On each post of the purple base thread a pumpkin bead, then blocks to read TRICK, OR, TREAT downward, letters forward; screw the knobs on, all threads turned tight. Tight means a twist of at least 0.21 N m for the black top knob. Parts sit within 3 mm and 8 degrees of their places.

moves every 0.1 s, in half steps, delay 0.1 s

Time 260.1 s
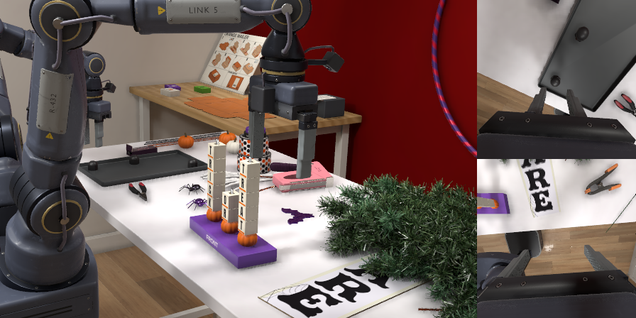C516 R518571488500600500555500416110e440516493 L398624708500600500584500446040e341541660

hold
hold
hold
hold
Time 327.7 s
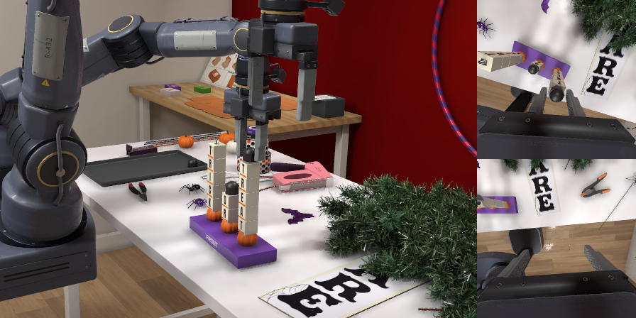C516 R518551490500600500555500416110e439495493 L509590564500600500586500449038e443538606

L496500500500382500500
L498498500500386500500
L496498502500392500500e498498496
L498498502500420498500
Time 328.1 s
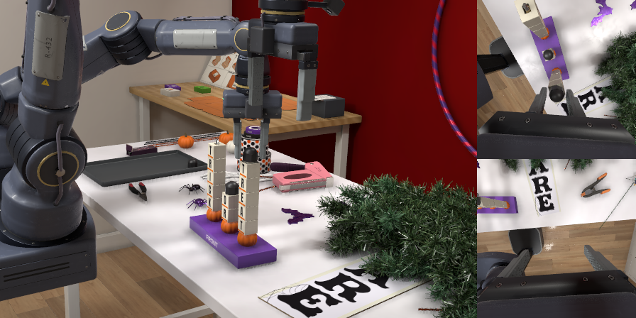C516 R518551490500600500555500416110e439495493 L509590564499600500596501529038e442536604

L496498502500460498500
hold
hold
hold
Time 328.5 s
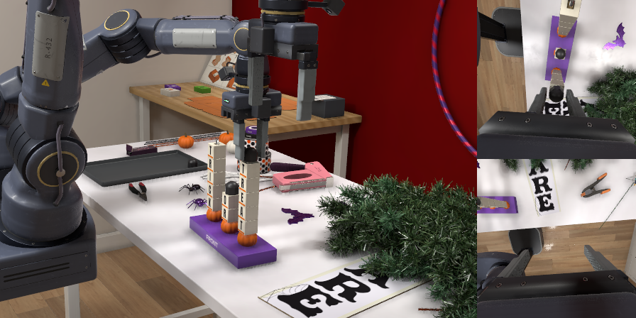C516 R518551490500600500555500416110e439496493 L509590564500600500585500553038e442536605

L498498500500502500495
hold
hold
L496498500500500500495
L496498500500500500495
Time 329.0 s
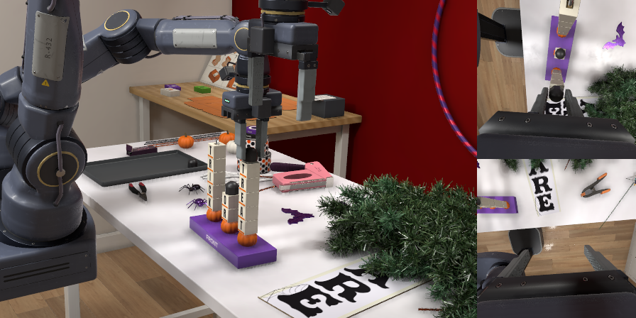C516 R518551490500600500555500416110e439496493 L509590564500600500585500552033e442536604

L496498500500500500495
L496498500500500500495
hold
L496498500500514500495
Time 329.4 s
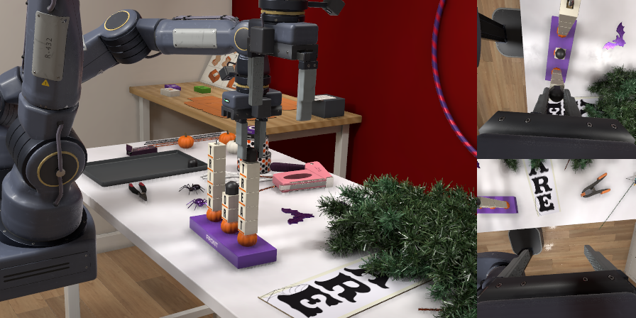C516 R518551490500600500555500416110e439496493 L509590564500600500585500552027e442536604

L496498500500542500500
L496498500500570500500
L496498500500594500500
L496498500498604500500e506514508
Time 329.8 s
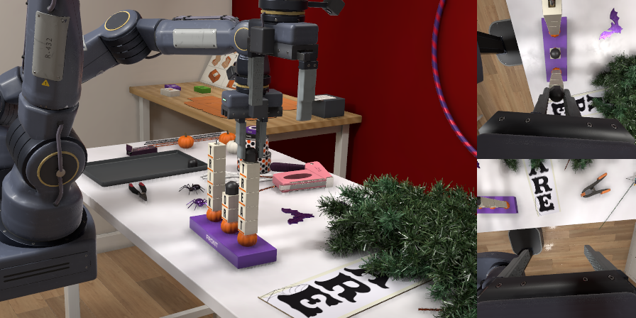C516 R518551490500600500555500416110e439496493 L509590564500600500596500528027e442536604

L496498500498610500500
L496498500500610500500
L496498500500610500500
L496498500500610500500e506514504
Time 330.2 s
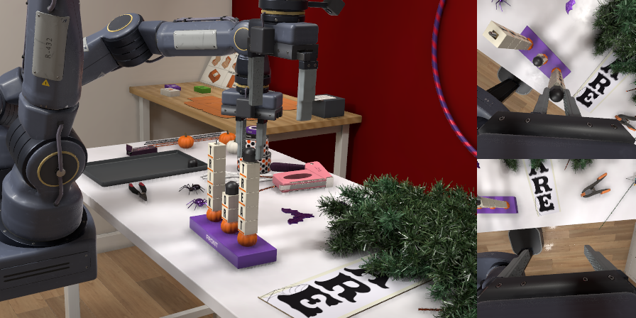C516 R518551490500600500555500416110e439496493 L509590564500600500589500454027e443538606

L496498500500612500500
L496498500500612500500
L496498500500610500500
L496498500500610500500
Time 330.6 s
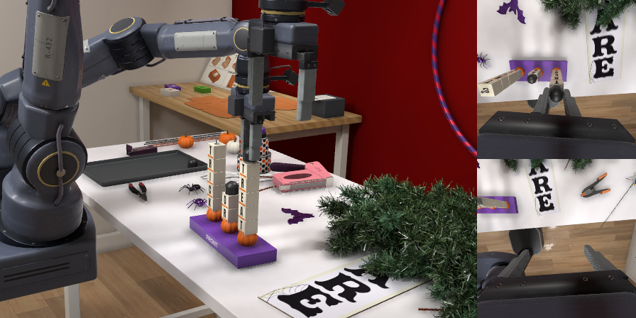C516 R518551490500600500555500416110e439496493 L509590564500600500531500405027e443540607

L496498502500610500500e506514502
L496498502500610500500
L496498502500610500500
L496498502500612500500
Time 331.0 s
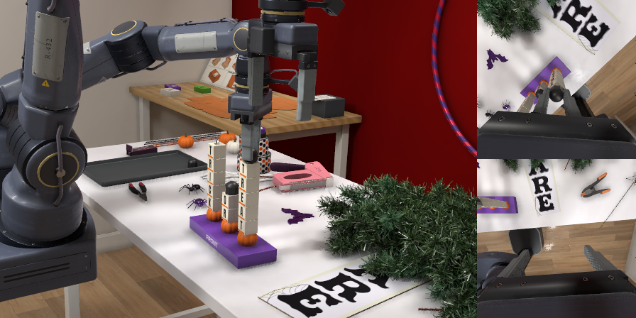C516 R518551489500600500555500416110e439496493 L509590564500600500456500410027e444542607

L496498502500610500500
L496498502500610500500e506512500
L496498502500610500500
L496498502500612500500
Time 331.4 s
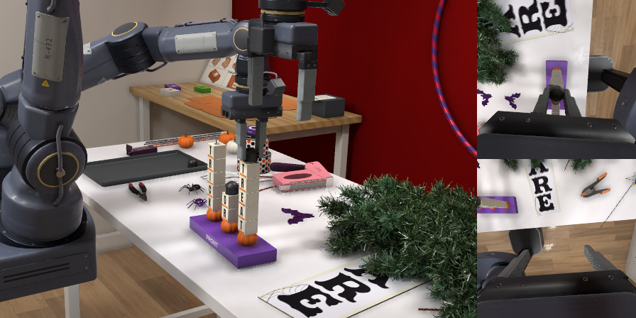C516 R518551489500600500555500416110e439496493 L509590564500600500405500467027e444543608

L496498502500608500500
L496498502500610500500e504510500
L496498502500612500500
L496498502500610500500
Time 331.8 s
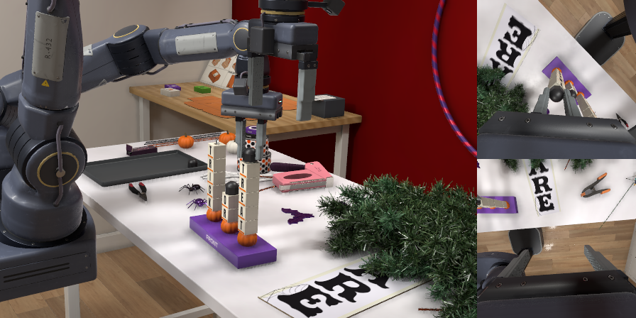C516 R518551490500600500555500416110e439496493 L509590564500600500415500553027e445544608

L496498502500610500500
L496498502500612500500e504510498
L496498502500610500500
L496498502500600500500
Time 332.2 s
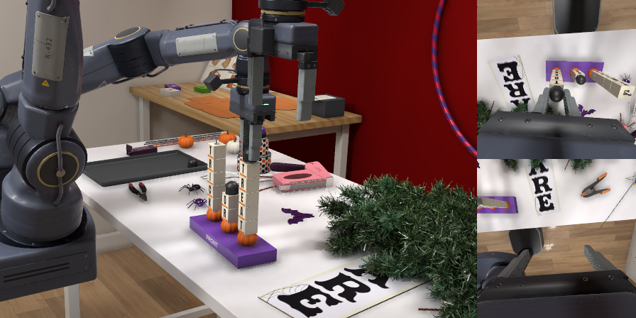C516 R518551490500600500555500416110e439496493 L509590564500600500467500595027e445545608

L496498502500584500500
L496496502500560500500
hold
hold
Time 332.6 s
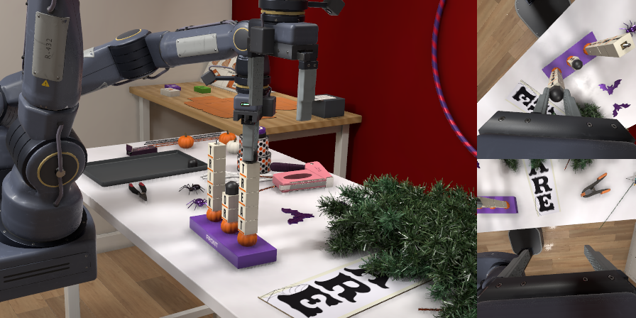C516 R518551490500600500555500416110e439496493 L509590564500600500526500596027e446546608

L496496500500500500500
hold
L496496500500500500511
hold
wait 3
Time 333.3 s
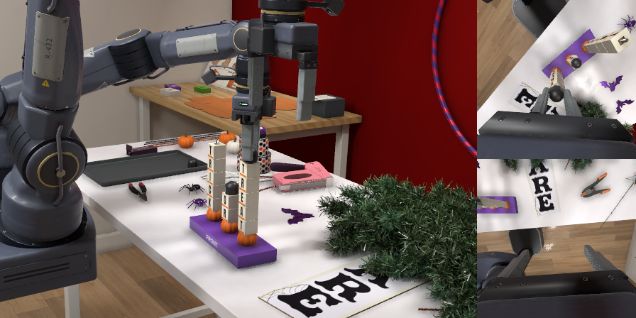C516 R518551490500600500555500416110e439496493 L509590564500600500529500596037e446545608

L498500500
L498500502500492500500e502508500
L498500502500476500500e502508500
L496500500500446500500
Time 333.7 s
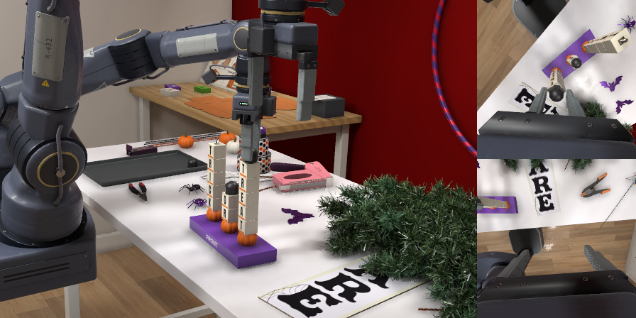C516 R518551490500600500555500416110e439496493 L509590564500600500525500597038e446546608

L496500500500414500500
L496498500500390498500
L496498500500384498500e500498500
L496498500500384500500
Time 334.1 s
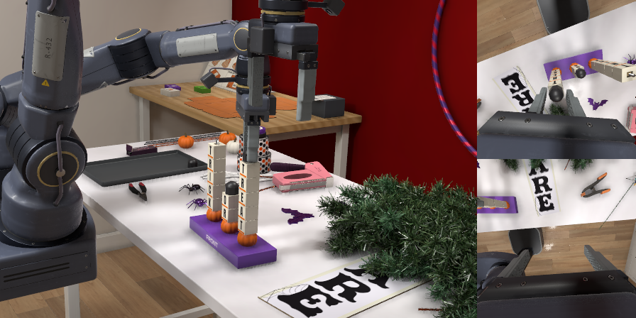C516 R518551490500600500555500416110e439496493 L509590564500600500474500596038e445545608

L498500500500380500500
L498498500500384500500
L496498500500384500500e500498498
L496498502500384500500
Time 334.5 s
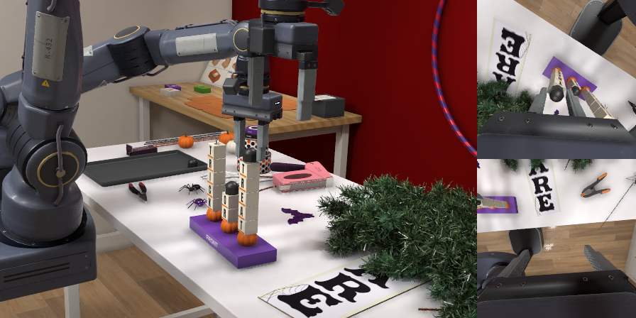C516 R518551490500600500555500416110e439496493 L509590564500600500407500537038e445544608

L496500502500382500500
L496498500500382500500
L496498500500382500500e500498494
L498496500500380500500
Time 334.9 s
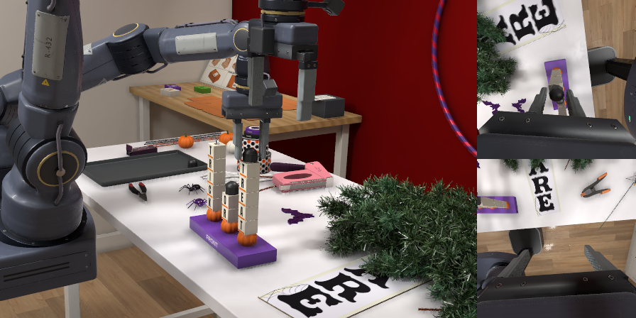C516 R518551490500600500555500416110e439495493 L509590564500600500406500466038e445542608

L496498500500382500500
L496498500500384500500
L496498500500382500500e498496498
L498498502500382500500
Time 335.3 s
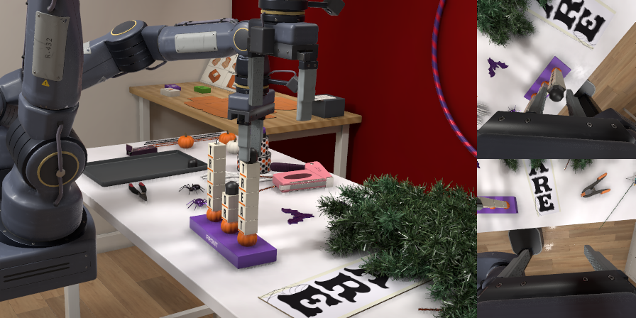C516 R518551490500600500555500416110e439496493 L509590564500600500463500407038e444541607

L496500502500382500500
L496500500500382500500
L496498500500384500500e498496494
L498496500500380498500
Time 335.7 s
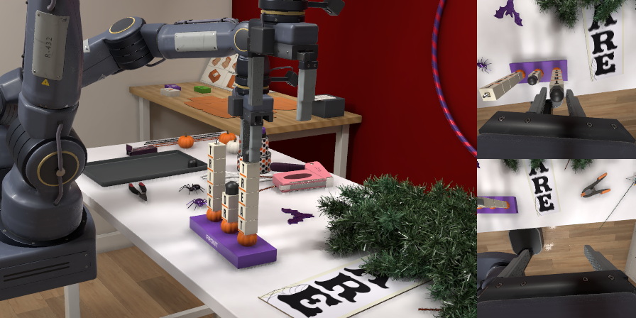C516 R518551490500600500555500416110e439495493 L509590564499600500543500410038e443539606

L498498500500380498500
L496498500500380500500e498494496
L496498500500382500500
L496498502500386500500
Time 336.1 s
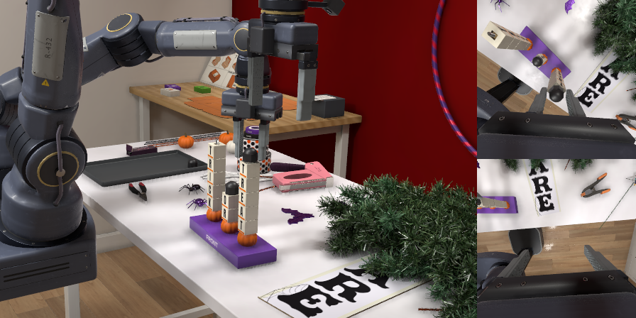C516 R518551490500600500555500416110e439495493 L509590564500600500598500482038e443537605

L496498500500392500500
L496498500500418500500
L498498500500458498500e502504500
hold
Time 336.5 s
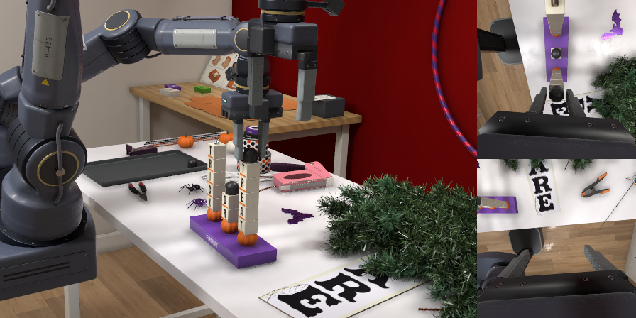C516 R518551490500600500555500416110e439495493 L509590564500600500589500546038e442536604

L496500502500500500500
L496498502
hold
L496498500500500500495
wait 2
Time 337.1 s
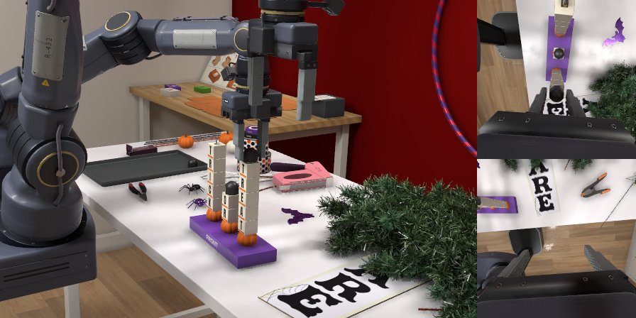C516 R518551490500600500555500416110e439496493 L509590564500600500588500547038e442536605

hold
L498498502500500500495
hold
L496498500500500500495
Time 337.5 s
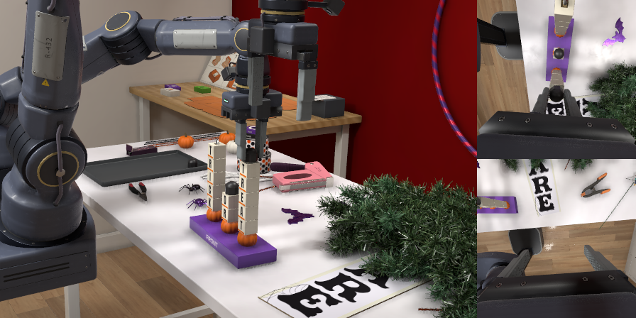C516 R518551490500600500555500416110e439496493 L509590564499600500588500547029e442537605

hold
hold
hold
L498498500500516498495
L498498500500542498500
